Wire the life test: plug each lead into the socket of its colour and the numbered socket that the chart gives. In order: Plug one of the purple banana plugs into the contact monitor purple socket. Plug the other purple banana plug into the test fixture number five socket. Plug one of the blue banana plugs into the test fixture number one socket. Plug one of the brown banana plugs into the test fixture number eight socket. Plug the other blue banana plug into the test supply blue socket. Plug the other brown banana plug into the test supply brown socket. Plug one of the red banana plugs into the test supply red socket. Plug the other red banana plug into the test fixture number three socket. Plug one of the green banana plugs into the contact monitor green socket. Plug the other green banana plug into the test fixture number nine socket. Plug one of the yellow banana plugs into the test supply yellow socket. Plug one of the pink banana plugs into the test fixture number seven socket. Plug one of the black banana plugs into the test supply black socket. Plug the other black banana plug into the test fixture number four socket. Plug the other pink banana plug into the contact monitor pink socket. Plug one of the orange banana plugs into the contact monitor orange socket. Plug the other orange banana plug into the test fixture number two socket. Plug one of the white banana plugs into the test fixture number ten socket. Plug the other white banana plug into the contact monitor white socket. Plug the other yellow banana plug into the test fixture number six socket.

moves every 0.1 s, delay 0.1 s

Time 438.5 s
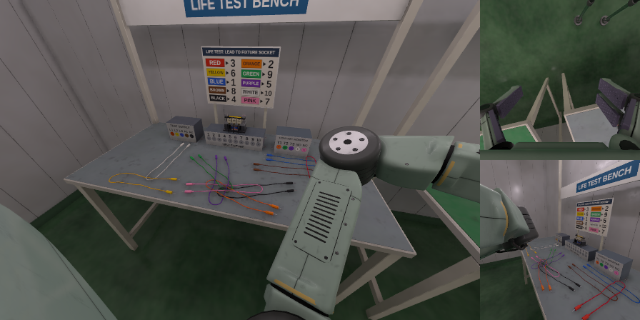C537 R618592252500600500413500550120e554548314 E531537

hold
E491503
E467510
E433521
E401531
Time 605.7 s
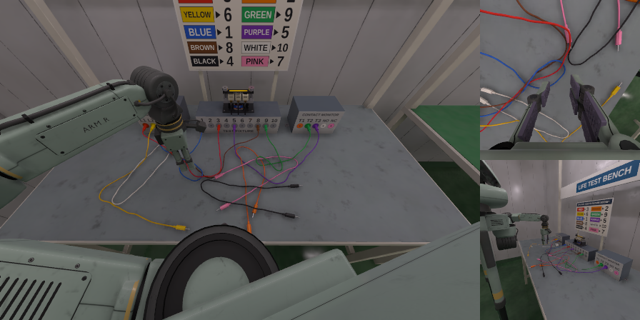C552 R460606329500600500530500405036e412545251 E482552

R550521506500485500500
R545521505500487500500
R532515503500491499500e512486524
R519509502500494499500e517468509
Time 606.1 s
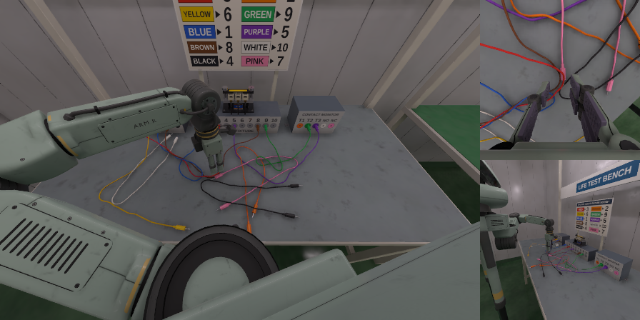C552 R480614332499600499548500412036e415545269 E482552

R508504501e514470500
R502501500501499499500
hold
hold
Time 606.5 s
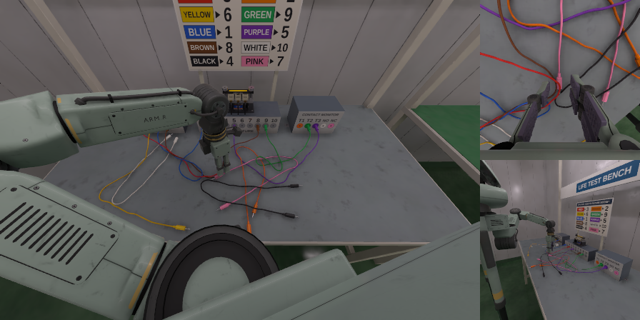C552 R484616332500600500552500414036e420536271 E482552

R500500500500500500500
hold
hold
R506502504500503500485
R512506508500506500500e501512519
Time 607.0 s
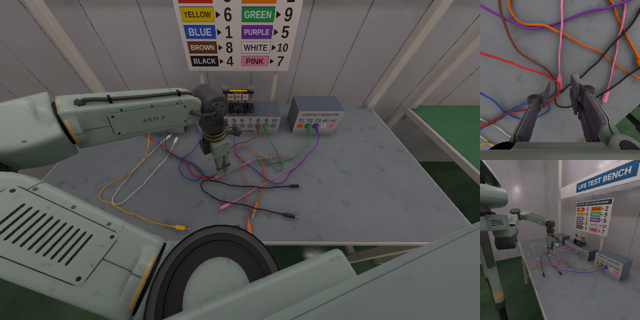C552 R484616332500600500552500414036e420536271 E482552

R517513511500508500500e500521528
R518520512500508500500
R511522508500505500500
R504522502e503506510
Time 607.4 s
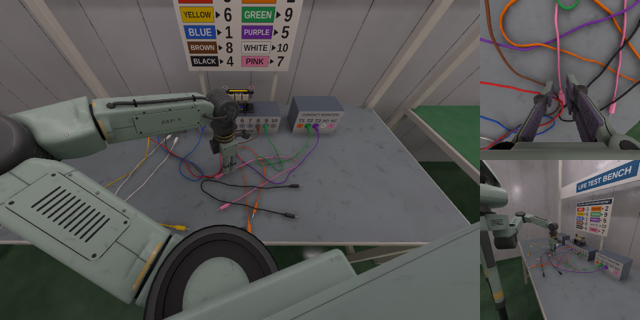C552 R491623337500600499542499409021e421543281 E482552

R495515497501499500500e501494496
R490507493501497500500e501486488
R486502492500495500500e500484483
R486500491500494500500e500485482
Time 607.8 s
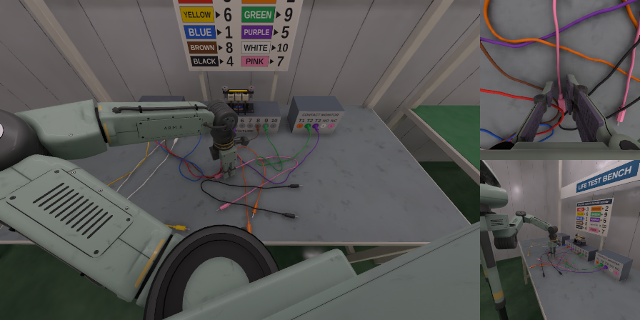C552 R488629335500600500544500410021e421542281 E482552

R487500491500495500500e499488483
R488500493500496500500e499490485
R493500496
hold
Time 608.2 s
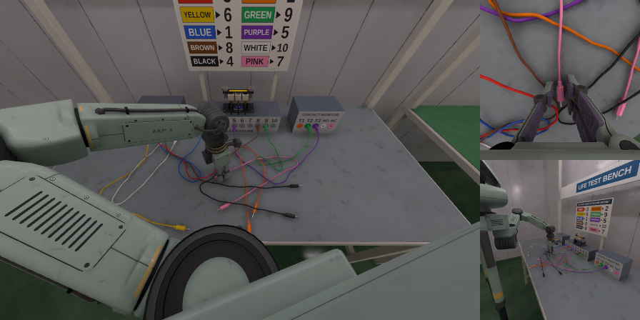C552 R483628332500600500550500413021e421536274 E482552

hold
hold
hold
R501500500499497500500e509486501
R501500501499495500500e516475501
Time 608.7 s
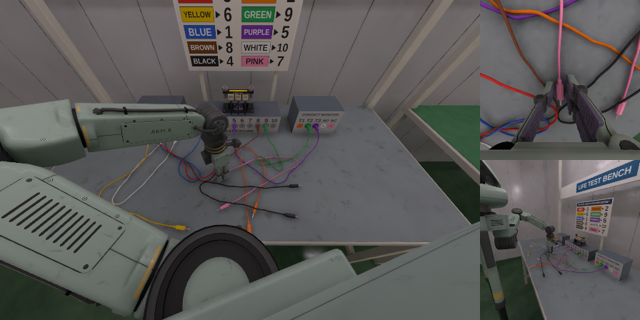C552 R483628332500600500550499414021e422534274 E482552

hold
hold
hold
R500500501501500500479
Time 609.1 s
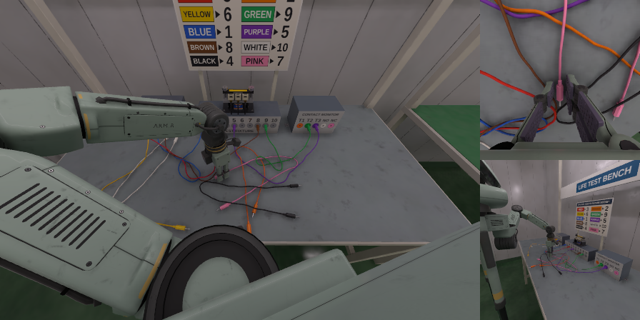C552 R483628332500600499554499416021e425529274 E482552

hold
hold
hold
hold
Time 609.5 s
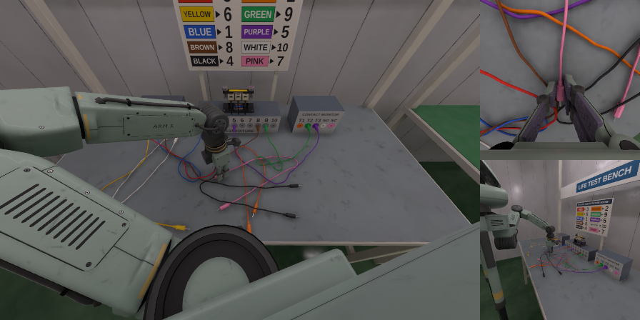C552 R483628332500600500554500416012e425529274 E482552

hold
hold
hold
hold
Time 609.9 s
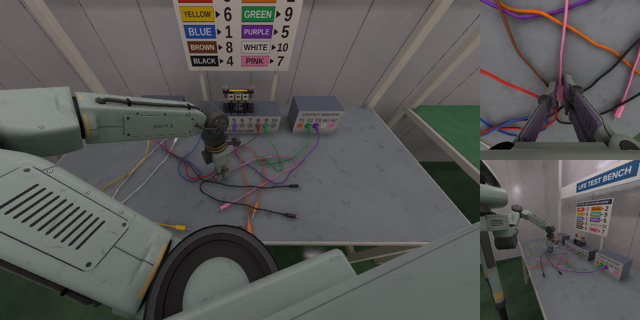C552 R483628332500600500554500416011e425529274 E482552

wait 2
R505499502500503500500
R511498506500507500500e500507513
R516498509500511500500e497516519
R516496510500513500500e495523520
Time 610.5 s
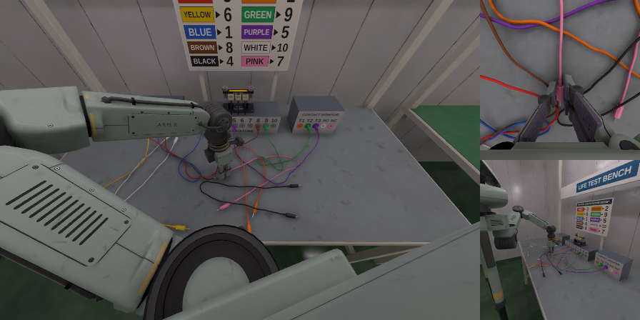C552 R487628335500600500545500411011e425533278 E482552

R513488508500510500500e494521513
R509478506500508500500e494518507
R507469507500511500500e493520506
R508464511500518500500e495523512
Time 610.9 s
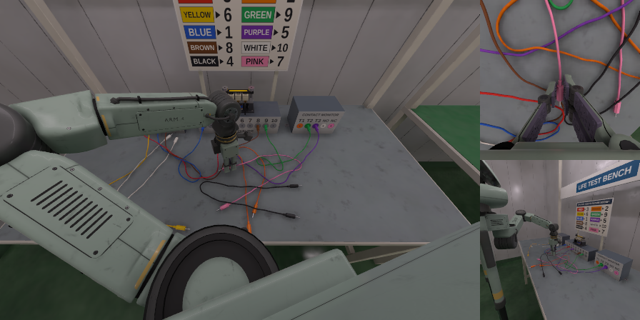C552 R492619338500600500531500405011e422541283 E482552

R511473518500530500500e502522522
R516485524500541500500e510517530
R518494527500545501500e515514533
R519497528500547501500e516513532
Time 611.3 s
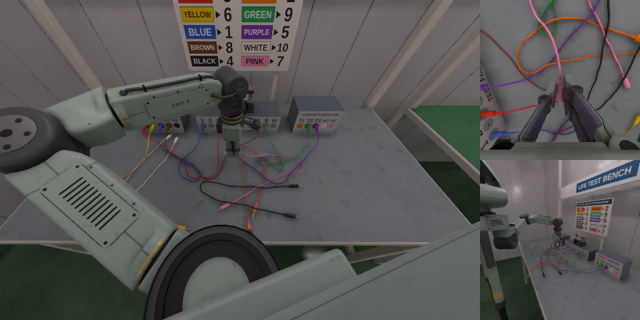C552 R497611345500600499486499401011e423548290 E482552

R519498528501549500500e517515531
R518498528501547500500e518513528
R519497529501549500500e520509526
R518498528500547500500e521504523
